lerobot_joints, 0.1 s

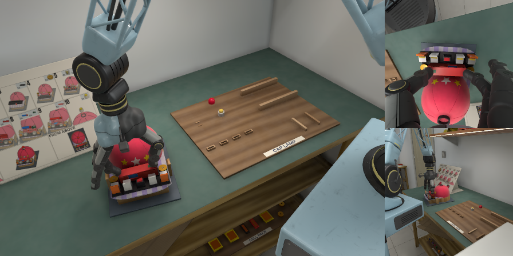R joints -25 32 -1 116 2 34 -35, 575 236 104, -5 -1 -100, 53 85 -4, 70, tips 0 -49 174, 30 98 175, 0 44 177, -30 95 176. Torso joints 553. Camera 76 481 656, 56 -52 -64, -71 -70 -6
{"j1.pos": -25.2, "j2.pos": 32.4, "j3.pos": -1.0, "j4.pos": 116.2, "j5.pos": 1.8, "j6.pos": 34.3, "j7.pos": -35.4, "grip.pos": 46, "thumb_x.pos": 0.0, "thumb_y.pos": -49.1, "thumb_z.pos": 174.4, "index_x.pos": 30.3, "index_y.pos": 98.3, "index_z.pos": 175.2, "middle_x.pos": 0.0, "middle_y.pos": 44.2, "middle_z.pos": 176.8, "ring_x.pos": -30.3, "ring_y.pos": 94.9, "ring_z.pos": 175.9, "t1.pos": 553.0}

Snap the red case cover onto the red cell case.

{"j1.pos": -25.3, "j2.pos": 33.4, "j3.pos": -1.0, "j4.pos": 116.1, "j5.pos": 1.7, "j6.pos": 33.7, "j7.pos": -35.2, "grip.pos": 36, "thumb_x.pos": 0.0, "thumb_y.pos": -40.2, "thumb_z.pos": 173.1, "index_x.pos": 30.3, "index_y.pos": 97.9, "index_z.pos": 175.4, "middle_x.pos": 0.0, "middle_y.pos": 32.7, "middle_z.pos": 175.6, "ring_x.pos": -30.3, "ring_y.pos": 94.5, "ring_z.pos": 176.0, "t1.pos": 552.7}
